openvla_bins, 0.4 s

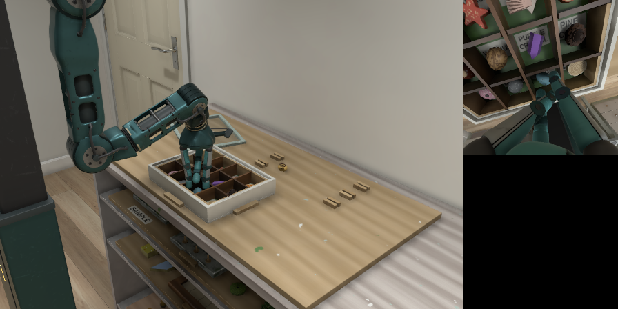R -92 65 1263, -1 95 31, -12 31 -94, 36, tips 0 27 142, 23 13 163, -22 13 163. Base. Camera 694, -1 -90 -45

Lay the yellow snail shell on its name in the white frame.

128 119 124 128 128 128 50 128 127 129 127 127 128 132 126 127 128 128 128
